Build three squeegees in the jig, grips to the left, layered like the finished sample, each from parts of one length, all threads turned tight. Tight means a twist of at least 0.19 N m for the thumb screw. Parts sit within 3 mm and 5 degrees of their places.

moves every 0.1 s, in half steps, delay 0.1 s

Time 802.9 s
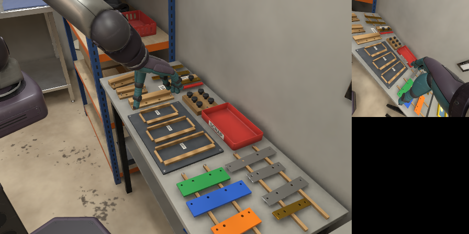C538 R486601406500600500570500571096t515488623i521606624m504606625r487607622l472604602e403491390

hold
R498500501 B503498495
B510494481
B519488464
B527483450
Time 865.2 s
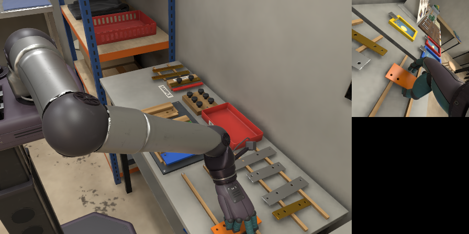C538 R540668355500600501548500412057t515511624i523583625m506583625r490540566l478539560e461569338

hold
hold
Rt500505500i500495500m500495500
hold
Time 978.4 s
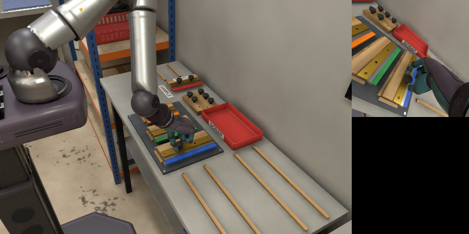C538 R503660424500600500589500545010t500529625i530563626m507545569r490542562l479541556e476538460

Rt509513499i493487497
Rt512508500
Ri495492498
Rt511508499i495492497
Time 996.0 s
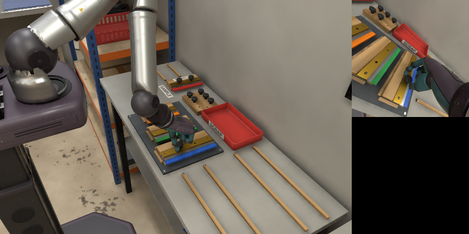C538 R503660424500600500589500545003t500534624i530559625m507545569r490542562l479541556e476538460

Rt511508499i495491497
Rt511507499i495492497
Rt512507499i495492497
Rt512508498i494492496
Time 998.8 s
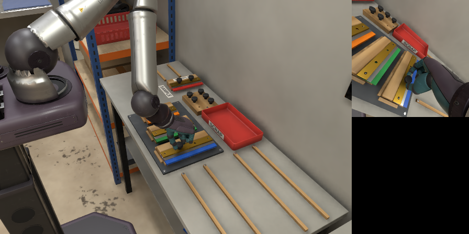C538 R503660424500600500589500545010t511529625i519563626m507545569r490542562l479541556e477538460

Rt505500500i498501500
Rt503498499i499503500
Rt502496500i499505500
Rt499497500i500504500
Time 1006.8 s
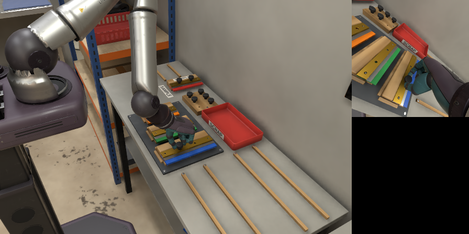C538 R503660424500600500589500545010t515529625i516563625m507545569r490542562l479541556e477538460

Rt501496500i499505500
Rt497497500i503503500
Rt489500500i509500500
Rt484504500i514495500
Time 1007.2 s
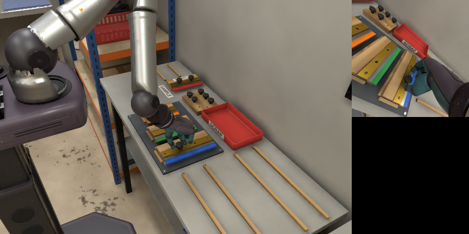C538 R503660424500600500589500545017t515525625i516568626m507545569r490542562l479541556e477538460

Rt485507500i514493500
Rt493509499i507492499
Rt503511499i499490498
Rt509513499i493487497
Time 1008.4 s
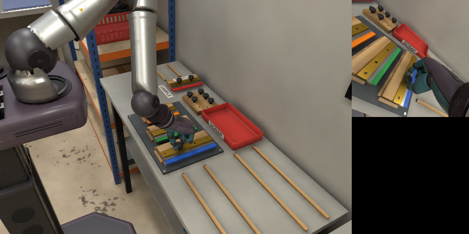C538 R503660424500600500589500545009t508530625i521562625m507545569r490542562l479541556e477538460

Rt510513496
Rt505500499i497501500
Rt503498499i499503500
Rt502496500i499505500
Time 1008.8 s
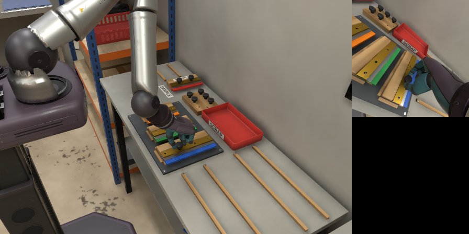C538 R503660424500600500589500545012t515528624i515564625m507545569r490542562l479541556e477538460

Rt499497500i501504500
Rt492498500i506502500
Rt486503500i513497500
Rt484507500i515493500
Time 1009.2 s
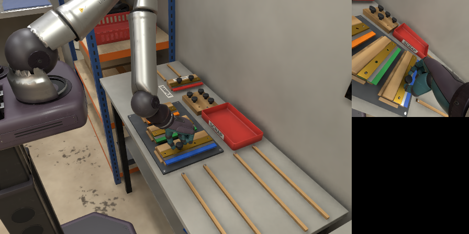C538 R503660424500600500589500545017t512525624i519568625m507545569r490542562l479541556e477538460

Rt489508500i510492500
Rt498510500i501491499
Rt507512499i495488497
Rt510513498i493487496
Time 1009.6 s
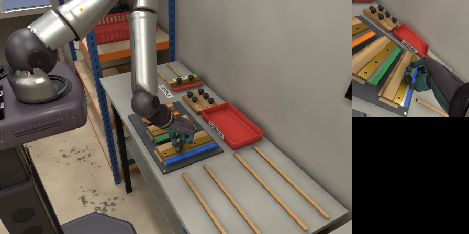C538 R503660424500600500589500545003t500534624i530559625m507545569r490542562l479541556e477538460

Rt511507499i495492497
Rt511507499i495492497
Rt511507499i494492497
Rt512508498i494492496
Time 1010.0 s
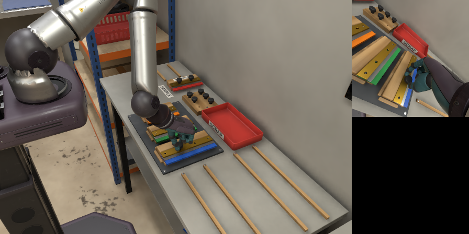C538 R503660424500600500589500545003t503534624i527558625m507545569r490542562l479541556e477538460

Rt512509497i493492496
Rt513510497i494491496
Rt513511496i494490496
hold
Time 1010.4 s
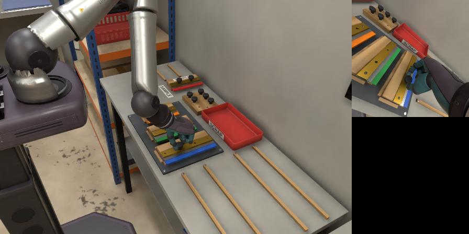C538 R503660424500600500589500545009t509530625i520562625m507545569r490542562l479541556e477538460

Rt510514496i498488497
Rt504499500i498502500
Rt502496500i498505500
Ri499505500
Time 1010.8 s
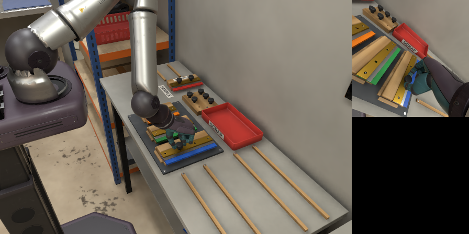C538 R503660424500600500589500545012t516528625i515565626m507545569r490542562l479541556e477538460

Rt495497500i504503500
Rt488501500i511499500
Rt484505500i515494500
Rt486508500i513493500
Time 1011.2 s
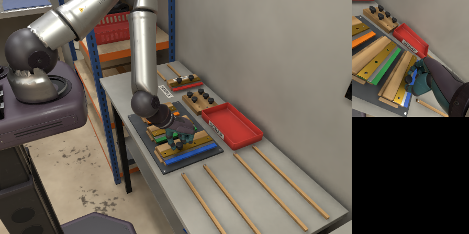C538 R503660424500600500589500545016t509525625i522568626m507545569r490542562l479541556e477538460

Rt495509499i505491499
Rt504512499i497489498
Rt510513498i493487496
Rt511508500i494491498
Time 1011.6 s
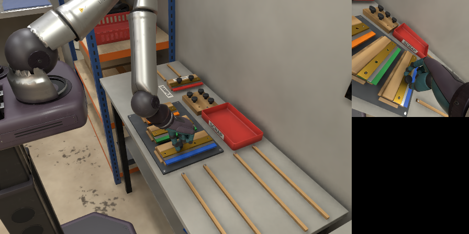C538 R503660424500600500589500545001t501535624i529557625m507545569r490542562l479541556e477538460

Rt511507499i495492497
Rt511507499i495492497
Rt511508498i494492496
Rt512509497i493492496
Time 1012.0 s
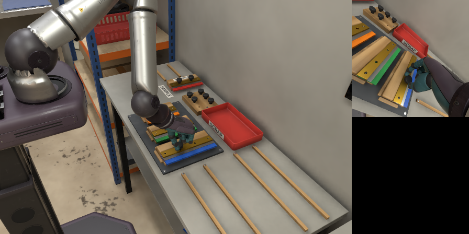C538 R503660424500600500589500545004t504533625i527559625m507545569r490542562l479541556e477538460

Rt513510497i493491496
Rt512511496i494490496
Rt511512496i495489496
Rt510514496
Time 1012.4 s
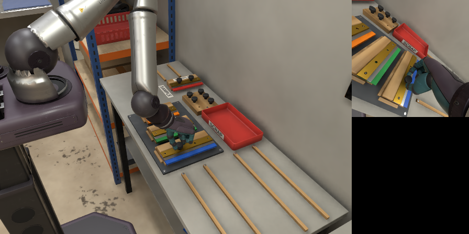C538 R503660424500600500589500545010t511529625i518563625m507545569r490542562l479541556e477538460

Rt504500500i498501500
Rt503497499i500504500
Rt502496499i500505500
Rt498497500i502503500
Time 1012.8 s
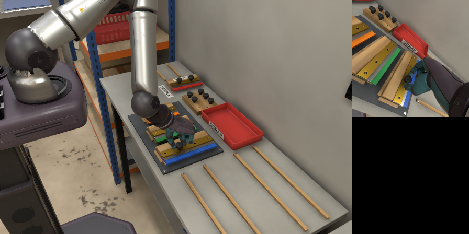C538 R503660424500600500589500545014t516527624i515566625m507545569r490542562l479541556e477538460

Rt491499500i508501500
Rt485504500i513496500
Rt484507500i514493500
Rt491508500i508492500
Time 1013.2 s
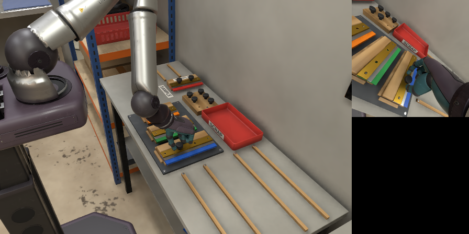C538 R503660424500600500589500545014t506527624i526566626m507545569r490542562l479541556e477538460

Rt500510500i500490499
Rt508513499i494488497
Rt510513498i493488496
Rt511508499i495492497
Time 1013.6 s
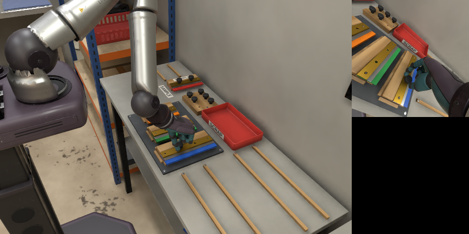C538 R503660424500600500589500545001t501535624i529557625m507545569r490542562l479541556e477538460

Rt511507499i495492497
Rt512507499i495492497
Rt512508498i493492496
Rt513509497i493492496
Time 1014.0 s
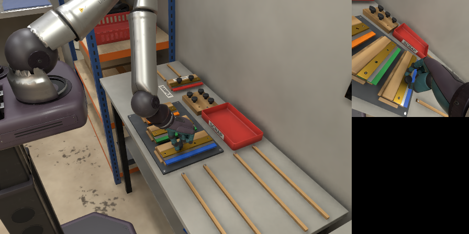C538 R503660424500600500589500545004t504533625i526559626m507545569r490542562l479541556e477538460

Rt513510497i493491496
Rt512512496i495489496
Rt511513496
hold
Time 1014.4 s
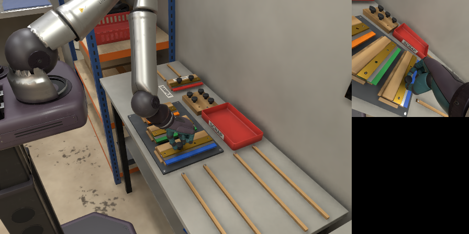C538 R503660424500600500589500545010t512529625i517563626m507545569r490542562l479541556e477538460

Rt504499500i498503500
Rt504496500i499505500
Rt502496500i499505500
Rt495497500i505502500
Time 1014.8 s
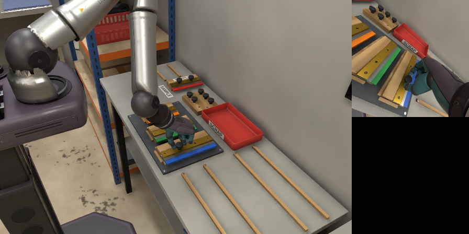C538 R503660424500600500589500545014t516526625i515567626m507545569r490542562l479541556e477538460

Rt487502500i512498500
Rt484506500i515494500
Rt488508500i511492500
R499500498t496510499i503491499
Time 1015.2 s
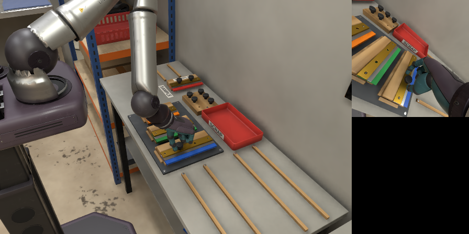C538 R503660424500600500589500545012t502528625i528564626m507545569r490542562l479541556e477538460

Rt505512499i496489498
Rt510513498i493487496
Rt511508499i494491497
Rt511507499i495492497
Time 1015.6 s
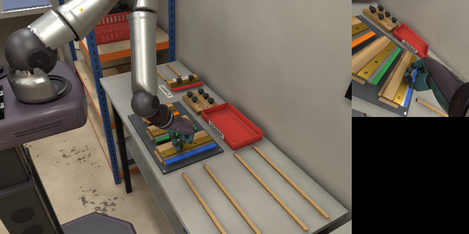C538 R503660424500600500589500545001t501535624i528557625m507545569r490542562l479541556e477538460

Rt512507499i495492497
Rt512508498i494492496
Rt513508498i493492496
Rt514509497i493492496
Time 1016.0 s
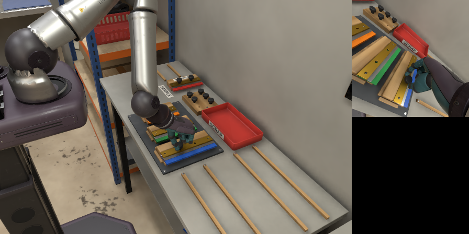C538 R503660424500600500589500545005t503533624i525560625m507545569r490542562l479541556e477538460

Rt514511497i494491496
Rt514512496i496490496
hold
Rt508499500i497502500
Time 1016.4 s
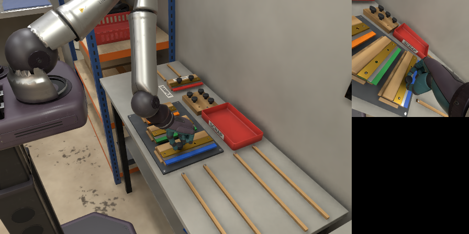C538 R503660424500600500589500545010t509529624i517563625m507545569r490542562l479541556e477539460

Rt507496500i498505500
Rt506496500i498506500
Rt498497500i502503500
Rt490500500i509500500
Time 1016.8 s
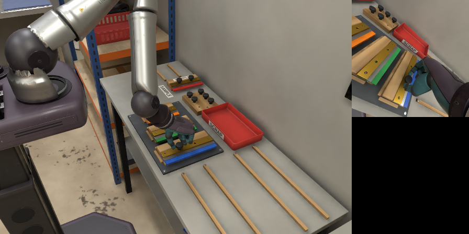C538 R503660424500600500589500545016t516525624i515568625m507545569r490542562l479541556e477539460

Rt484505500i514495500
Rt485508500i514493500
Rt493509500i507492500
Rt503511499i499490498
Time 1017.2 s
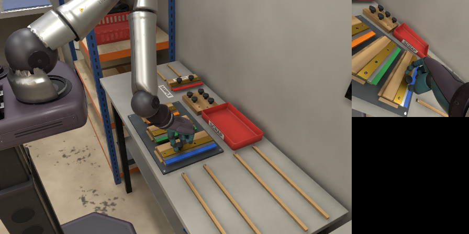C538 R503660424500600500589500545009t500530625i530563626m507545569r490542562l479541556e477538460

Rt509513499i493487497
Rt512509499
hold
Rt511507499i495492497
Rt512508498
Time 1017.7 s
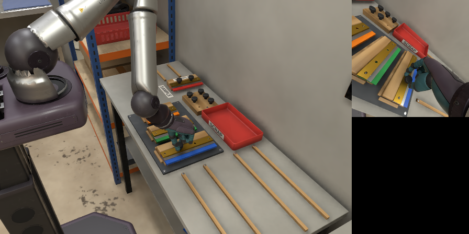C538 R503660424500600500589500545002t502534624i528557625m507545569r490542562l479541556e477538460

Rt513508498i494493496
Rt514508498i494493496
Rt515509497i493492496
Rt515510498i494491497
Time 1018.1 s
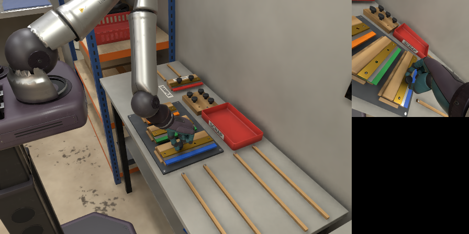C538 R503660424500600500589500545005t502533624i524559625m507545569r490542562l479541556e477539460

Rt515511498
Rt512512498i498490497
Rt511507499i499495498
Rt510498500i498503499
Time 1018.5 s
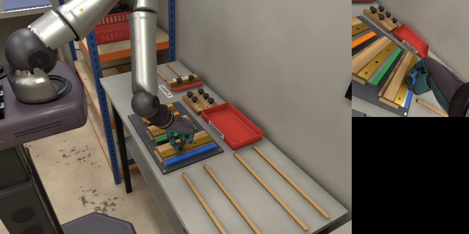C538 R503660424500600500589500546008t505530624i518561625m507545569r490542562l479541556e477539460

Rt510494501i498507500
R499500498500502500500
Rt503497500
hold
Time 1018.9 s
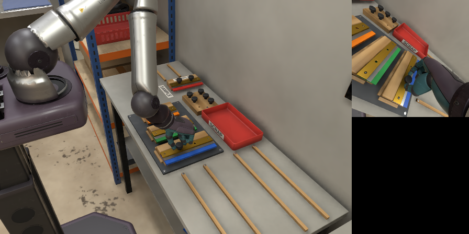C538 R503660424500600500589500545016t514525625i516567625m507545569r490542562l479541556e477539460

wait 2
Ri499501500m500500502r500500502l500499501
Rr500498504l500500502
Rl500500502
Rm500500502l500500502
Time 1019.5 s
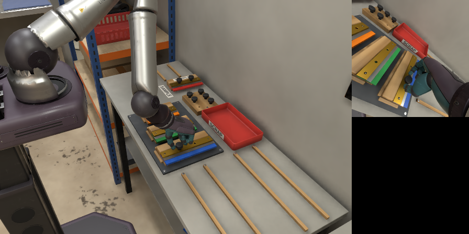C538 R503660424500600500589500545018t515524624i515569625m507545571r490541564l479540557e477539460

R498500497t500501500i500499500m500499503r500500501l500498502
R498502497t500505500i500495500
hold
Rt500504500i500495500
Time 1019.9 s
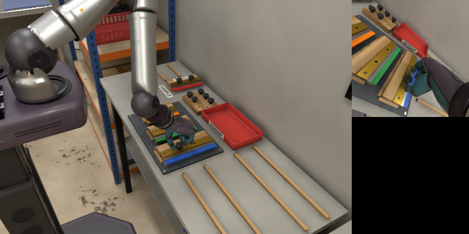C538 R503661424500600500589500545016t515525624i515568625m507544573r490540566l478539559e477539460

Rt500499500i500495500
Rt501510497i502490497r500500499
Rt503527490i505474489m500500497r500500497l501501498
Rt505541480i508462479
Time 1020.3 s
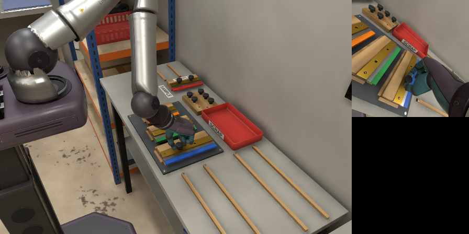C538 R503661424500600500589500545011t515528624i516564625m507544574r490540566l478539559e477539460

Rt505542479i506460477m500500497r500500497l501501497
Rm500500497r500500497
Rt506541479m500500497r500500497l500500498
R501500497500506500500t506534484i506467483m500500497r500500497l500500498
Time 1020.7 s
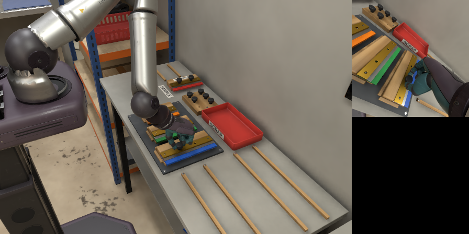C538 R503661424500600500589500545009t514530624i516563625m507544570r490540562l479540556e477539460

R501500497500516500500t505527490i504474489m500500497r500500497l500500498
R499502498500524500500t504519494i502482493m500500497l500501498
R498502497500528500500t505522493i504480493m500500497r500501497l500501498
R498502497500530500500t506527490i504476490m500500497l500501498
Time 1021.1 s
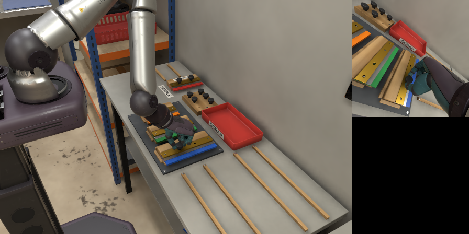C538 R503661424500600500593500536010t513529624i515563625m507544566r490540559l479540554e476538461

R498502497500530500500t507531487i505471487l500501498
R499502498500530500500t508535485i506468484m500501498r499501499
R498502497500532500500t511538482i508464481e486490511
R498502497500530500500t512542479i508461478r499502499e481498522
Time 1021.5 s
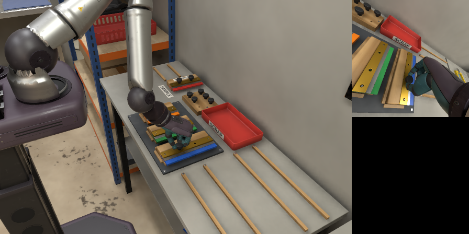C538 R503661424500600500598500519009t510530623i516563625m507544563r490541557l478542551e473537463

R497502495500528500500t513542478i508462478e472512537
R497502495500524500500t515542478e463526553
R497502495500520500500e459534558
R498500494498516501500e460534552
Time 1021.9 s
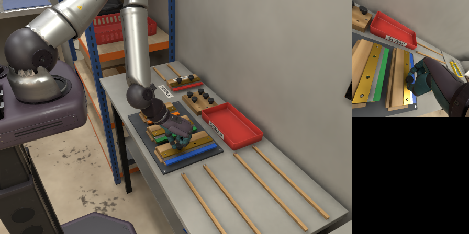C538 R503661424500600501600500503008t508531623i517562625m507545563r490543556l478542551e469538469

R498500494498512501500e466530543
R498500494497510499500t518541478
hold
R498500494500506500500e490508511
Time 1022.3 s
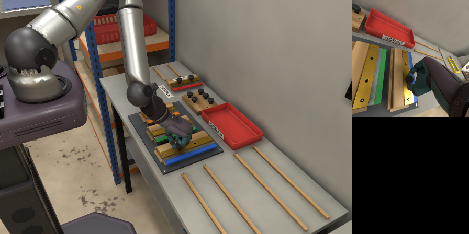C538 R503661424500600500600500497008t508531623i517562625m507545563r490543556l478542551e463543476

Rt519542478i507462479
hold
R498502494500504500500
Re494506509
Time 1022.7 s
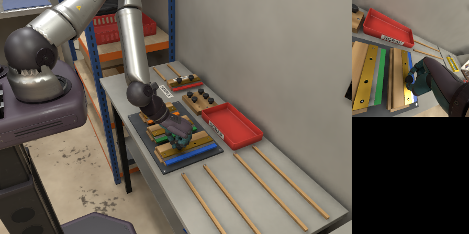C538 R503661424500600500600500495008t509530623i517562625m507545563r490543556l478542551e462544478

R498502497500504500500t519542477i507463479
R498502497498504501500
hold
hold
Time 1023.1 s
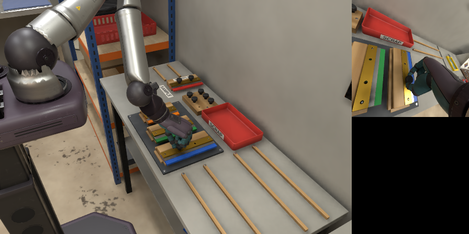C538 R503661424500600500600500494009t511530623i517562625m507545563r490543556l478542551e461544478

hold
R498502497500512500500t518543476e474522526
R498502497500522500500e455530541
R498502497500528500500e447532544
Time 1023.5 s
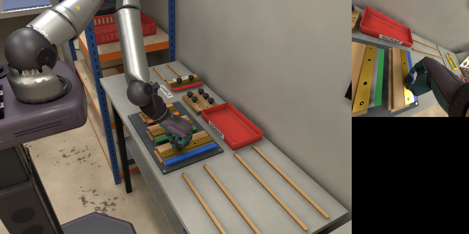C538 R503661424500600500600500490009t512530623i516563625m507545563r490543556l478542551e460545479

R498502497500530500500e452522536
R498502497500528500500
R498502497500526500500e468506521
R499502498500522500500
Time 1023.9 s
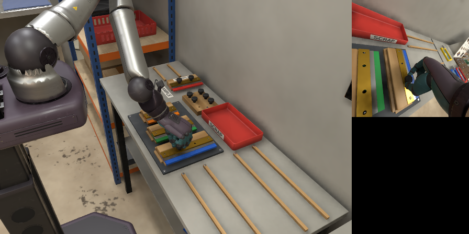C538 R503661424500600500597500474009t513530624i516563625m507545563r490543556l478542551e452549486

R499502498500518500500
R497502499500514500500
hold
R498502497500506500500
